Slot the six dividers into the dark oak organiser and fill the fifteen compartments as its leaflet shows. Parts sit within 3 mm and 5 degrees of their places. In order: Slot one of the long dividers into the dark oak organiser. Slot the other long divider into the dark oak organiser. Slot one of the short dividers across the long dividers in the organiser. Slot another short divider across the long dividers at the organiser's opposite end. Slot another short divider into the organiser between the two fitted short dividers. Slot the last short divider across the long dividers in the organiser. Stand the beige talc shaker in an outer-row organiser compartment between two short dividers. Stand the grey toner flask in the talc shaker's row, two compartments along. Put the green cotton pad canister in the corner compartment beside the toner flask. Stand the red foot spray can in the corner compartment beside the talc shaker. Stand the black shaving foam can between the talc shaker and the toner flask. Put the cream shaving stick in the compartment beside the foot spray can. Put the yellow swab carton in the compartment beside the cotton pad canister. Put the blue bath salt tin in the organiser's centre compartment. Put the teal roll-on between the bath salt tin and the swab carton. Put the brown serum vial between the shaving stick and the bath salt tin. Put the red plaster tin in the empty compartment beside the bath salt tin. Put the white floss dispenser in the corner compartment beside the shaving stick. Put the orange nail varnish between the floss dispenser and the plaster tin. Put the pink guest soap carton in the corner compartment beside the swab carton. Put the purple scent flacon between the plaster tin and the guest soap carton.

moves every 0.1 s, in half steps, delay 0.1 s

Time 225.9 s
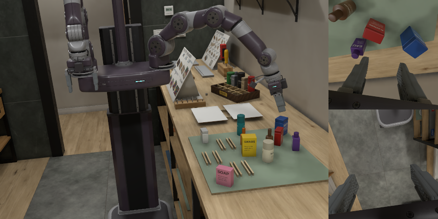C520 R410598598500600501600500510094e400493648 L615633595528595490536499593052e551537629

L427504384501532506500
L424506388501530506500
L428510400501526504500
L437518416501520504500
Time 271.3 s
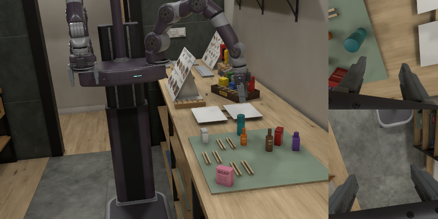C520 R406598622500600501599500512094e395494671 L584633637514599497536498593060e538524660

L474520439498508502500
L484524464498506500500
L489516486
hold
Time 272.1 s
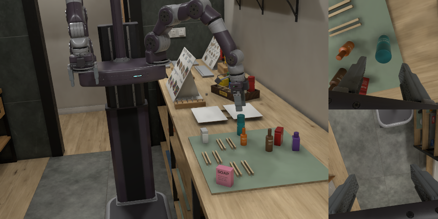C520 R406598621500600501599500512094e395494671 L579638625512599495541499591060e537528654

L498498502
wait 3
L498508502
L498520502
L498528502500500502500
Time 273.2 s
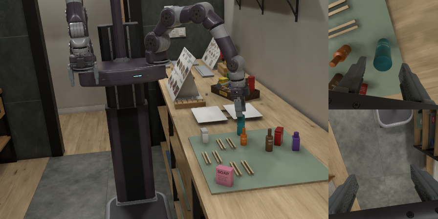C520 R407598621500600501599500512094e395494671 L579646625511599495541500591060e540534653

L496512503
hold
hold
hold
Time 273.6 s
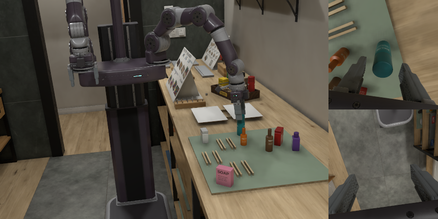C520 R406598621500600501599500512094e395494671 L579649625511599495541500591060e540536652

hold
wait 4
L498498502498500500471
hold
hold
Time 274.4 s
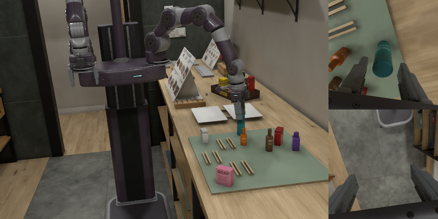C520 R406598621500600501599500512094e395494671 L579649625511599494541500591034e540535653

hold
hold
L496496503500500500497
L496496503500500500497
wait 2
L499470506500498500494
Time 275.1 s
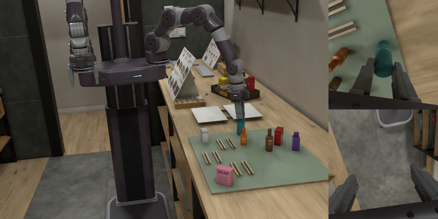C520 R406598621500600501599500512094e395494671 L579649625511599494541500591033e540535653

L500440514
L501418530500496498500
L502414546500492500500
L504426558502488500500
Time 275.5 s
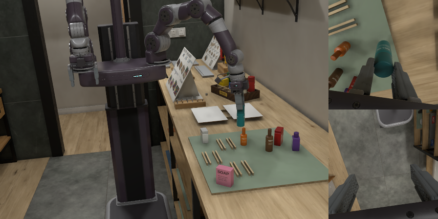C520 R406598621500600501599500512094e395494671 L580634631512599494538501592033e536524659

L505448568502486500500
L506470582500484500500
L508484598500480502500
L510490608502476502500
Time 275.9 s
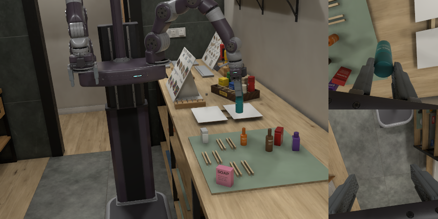C520 R406598621500600501599500512094e395494671 L581627648512599496527501596033e535516669

L509490612502474500500
L507490612502472500500
L507490612502472500500
L508490610502470500500
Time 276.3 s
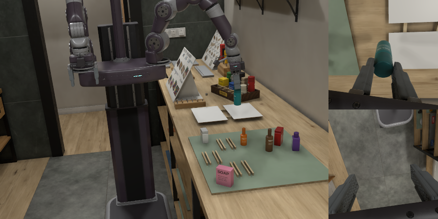C520 R406598622500600501599500512094e395494671 L584625671513599498508501600033e535513681

L509490612502470500500
L508490610502470500500
L508490610502470500500
L509490612502470500500
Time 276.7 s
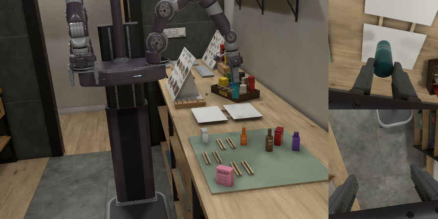C520 R406598622500600501599500512094e395494671 L586624694512599501486501599033e536512693

L509490612502468500500
L508490610502468500500
L508490610502470500500
L508490610502470500500
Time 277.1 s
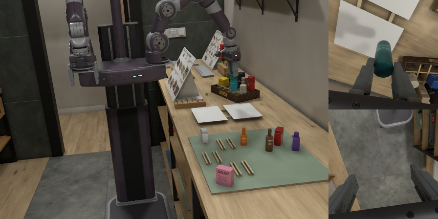C520 R406598622500600501599500512094e395494671 L588622718512599503464501593033e536513705

L508490610504470499500
L506492610502470500500
L508490610502470500500
L508490610502470500500
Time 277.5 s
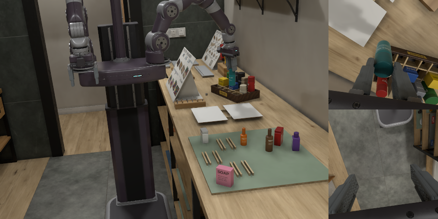C520 R406598622500600501599500512094e395494671 L590620741510599506444501583033e537516716

L508490610502472500500
L508492608502474500500
L508492610502474500500
L508494608502474500500
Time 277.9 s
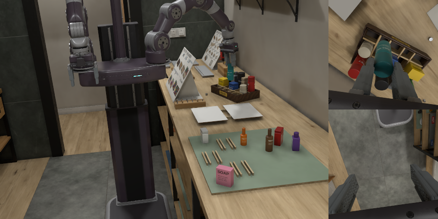C520 R406598622500600501599500512094e395494671 L592619764509599508429501571033e539523728

L508500606502476500500
L506516598504480499500
L506532586504484497500
L504548558502488498500
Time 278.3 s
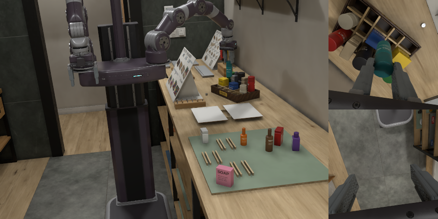C520 R406598622500600501599500512094e395494671 L593622785507599510419500559033e542536739

L501560530
L498558512502498500500
L499546504
L498526500
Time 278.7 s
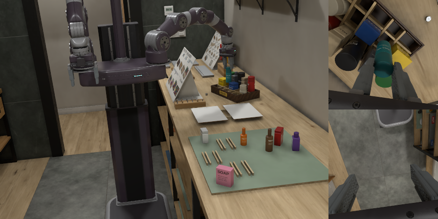C520 R406598622500600501599500512094e395494671 L594634790507599510418500557033e543546743

hold
hold
hold
hold
hold
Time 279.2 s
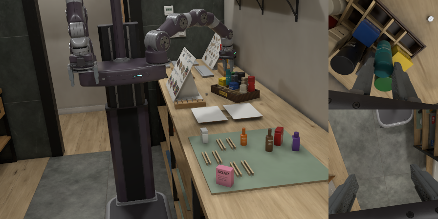C520 R406598622500600501599500512094e395494671 L594635790507599510418500557033e544547743

L499498494
hold
hold
hold
L497506496500498500500
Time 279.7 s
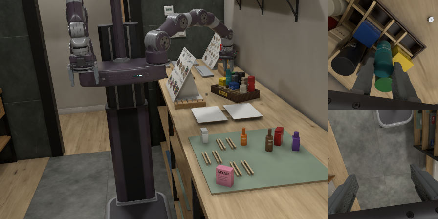C520 R406598622500600501599500512094e395494671 L594635789507599510418500557033e544547743

L497518496
L499526496
L500528498502500500500
L498530498
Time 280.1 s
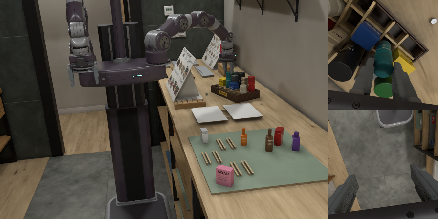C520 R406598622500600501599500512094e395494671 L594641789507599510417500556033e545550743

L498530498
L498526498
L498524498
L498518498
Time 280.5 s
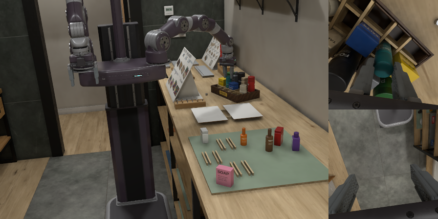C520 R406598622500600501599500512094e395494671 L594647789507599511417500556033e545555744

L497512496
L497504496
hold
hold
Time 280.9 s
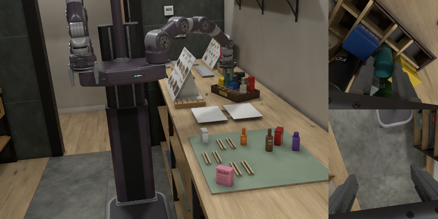C520 R406598622500600501599500512094e395494671 L594649789507599511417500556033e545556744

L498498498500500500514
hold
hold
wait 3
L500468498
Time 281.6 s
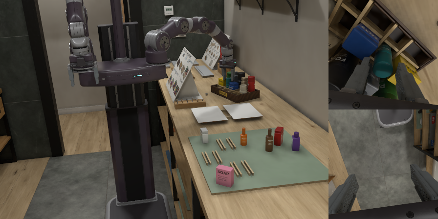C520 R406598622500600501599500512094e395494671 L594650789507599511417500556047e545557744

L501442494
L505434471500504500500
L510448440502510500500
L519464406502516500500
